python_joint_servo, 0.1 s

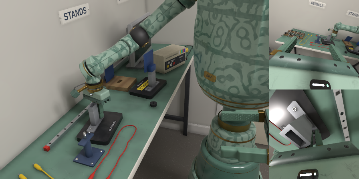R joints 44 27 -52 72 80 -103 36, 497 -234 35, 0 0 -100, 47 -88 0, 10. L joints -44 48 22 127 -53 32 -99, 344 292 257, 74 -67 -12, -67 -74 -2, 110. Torso joints 448. Base. Camera 645 570 567, -32 -82 -47, -92 39 -7
right.servo_j([0.772, 0.478, -0.906, 1.256, 1.390, -1.804, 0.624])
right.gripper.move(0.010)
left.servo_j([-0.770, 0.834, 0.389, 2.225, -0.925, 0.555, -1.728])
left.gripper.move(0.110)
torso.move(0.448)
base.move(0.000, 0.000, 0.000)

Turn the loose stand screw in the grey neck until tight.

right.servo_j([0.767, 0.474, -0.894, 1.259, 1.386, -1.814, 0.806])
right.gripper.move(0.000)
left.servo_j([-0.770, 0.834, 0.389, 2.224, -0.925, 0.556, -1.729])
